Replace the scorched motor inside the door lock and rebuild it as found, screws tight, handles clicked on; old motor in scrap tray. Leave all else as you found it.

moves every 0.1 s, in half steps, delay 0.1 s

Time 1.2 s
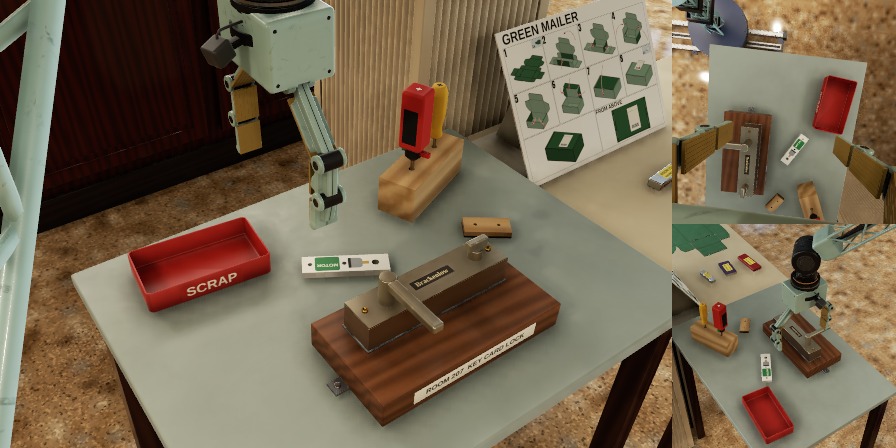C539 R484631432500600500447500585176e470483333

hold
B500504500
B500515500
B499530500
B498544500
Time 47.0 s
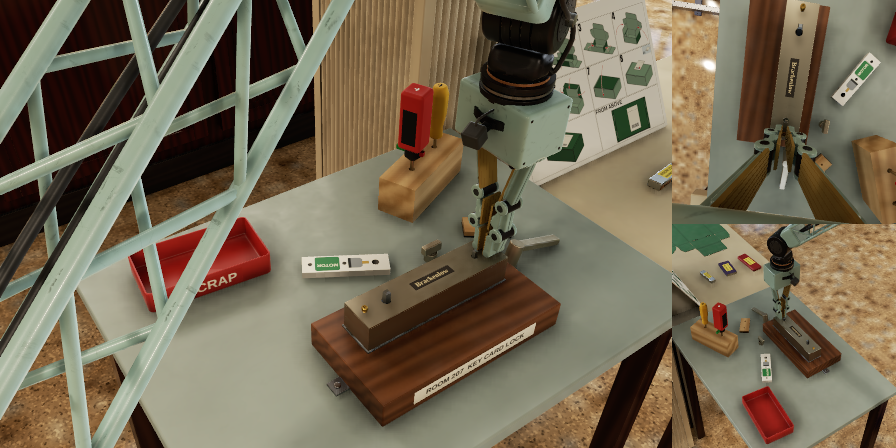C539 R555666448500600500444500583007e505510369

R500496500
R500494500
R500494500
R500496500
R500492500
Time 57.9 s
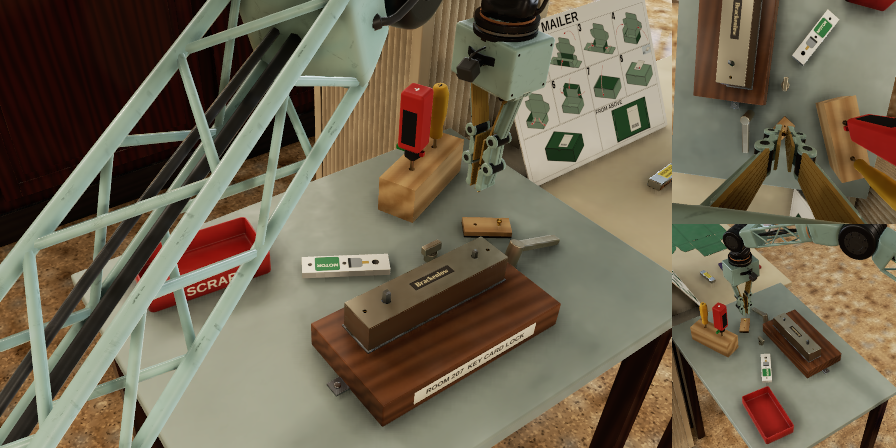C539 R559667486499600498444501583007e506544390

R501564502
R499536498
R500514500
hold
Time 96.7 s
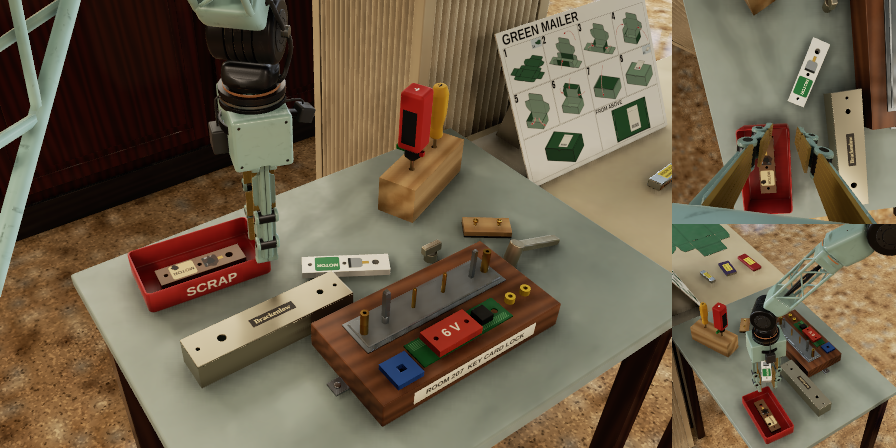C539 R474677462499600500527500404046e459506384

R606504503501522497500
R600508502501520497500
R582524503501518497500
R554534502501514497500
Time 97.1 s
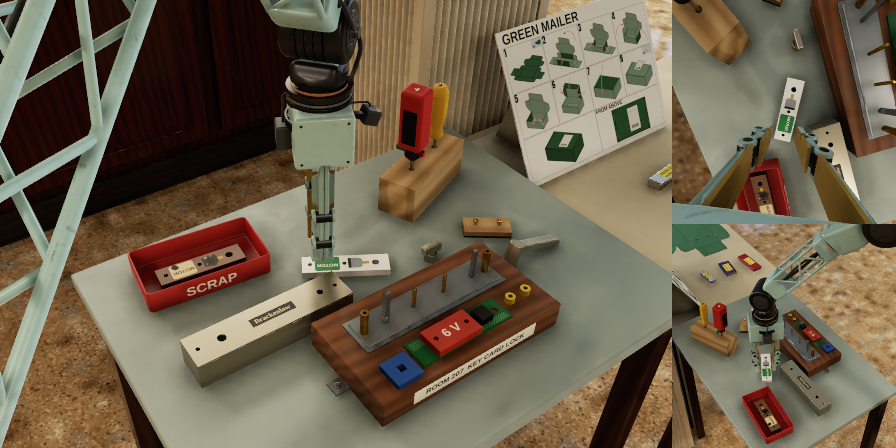C539 R496678463499600500512500401046e473510383

R528528503501508497500
hold
hold
R500500500
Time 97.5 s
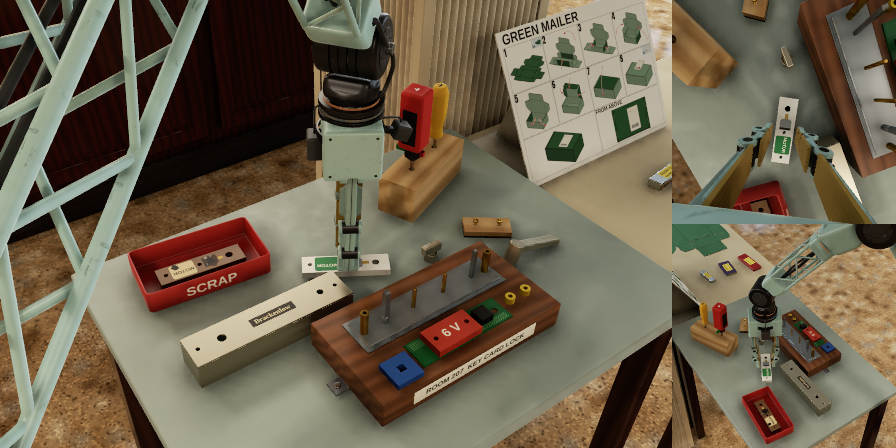C539 R504683463499600499505500400046e478514385

hold
hold
R499506498502500499506
R501516497
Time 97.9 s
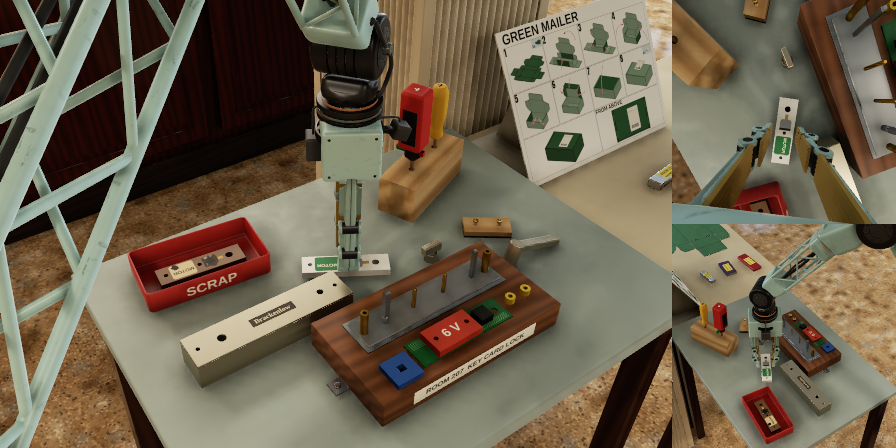C539 R504683463500600500506500400046e478514385

R502526499
R501528502
R500518500
hold
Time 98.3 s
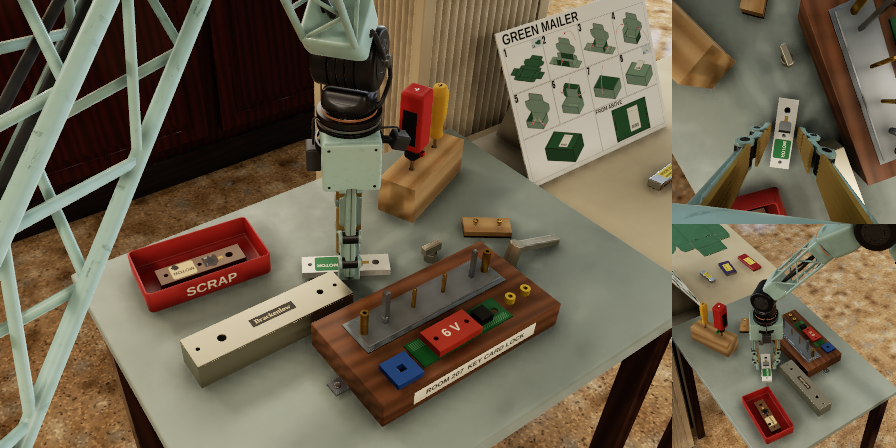C539 R505687463500600500506500400052e478516387

R500500500
hold
hold
hold
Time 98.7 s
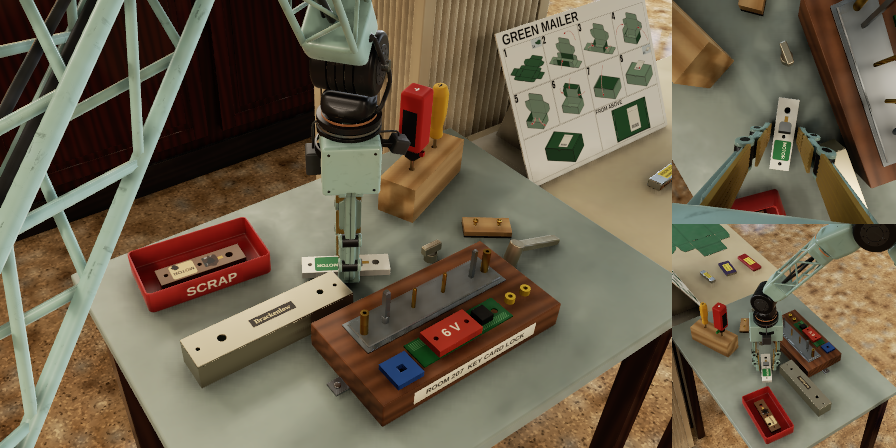C539 R504688463500600500506500400052e478517387

R500500500500500500482
hold
hold
hold
hold
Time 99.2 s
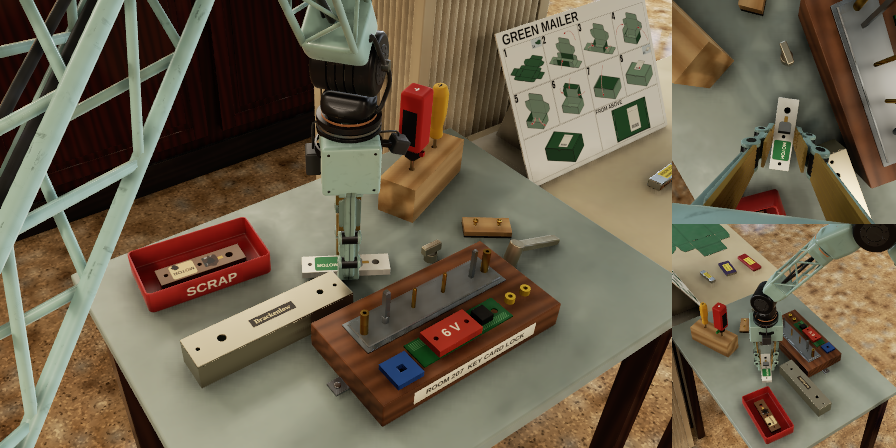C539 R504688463500600500506500400037e478517387

hold
R500494500
R500488500
R500472500500514500500
R500458500500540500500
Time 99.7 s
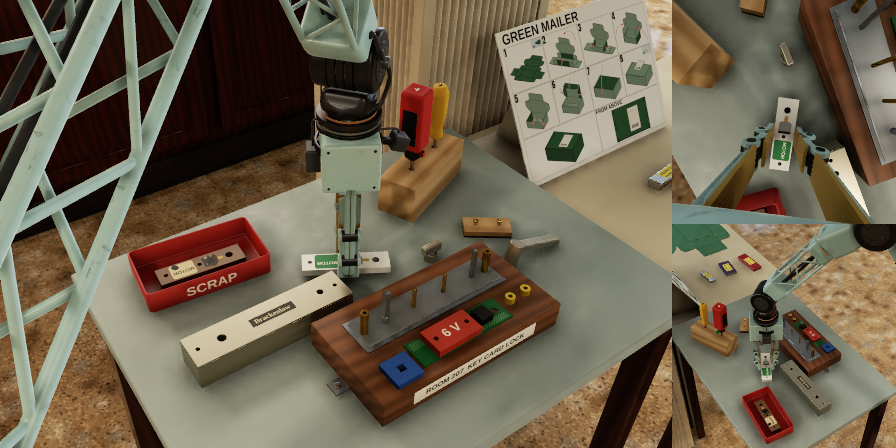C539 R504686463500600501505501400037e478516386

R499444498498558501500
R500440500498562501500
R500442500498562501500
R501444502498564501500
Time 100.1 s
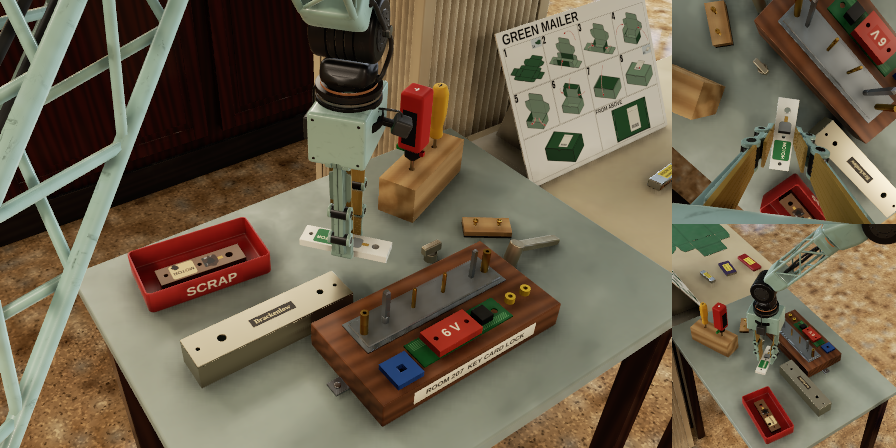C539 R504675463500600501464501407037e477510382

R502444499498564501500
R504444495500562500500
R509446484500562500500
R515452476498562501500
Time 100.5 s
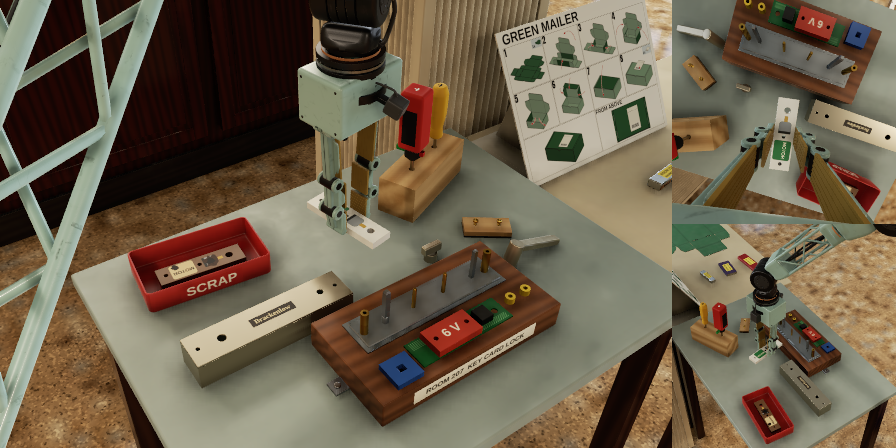C539 R505663462500600501425501434037e475503377

R524466467498564501500
R528476459498564501500
R529488454498564501500
R531494453497562499500
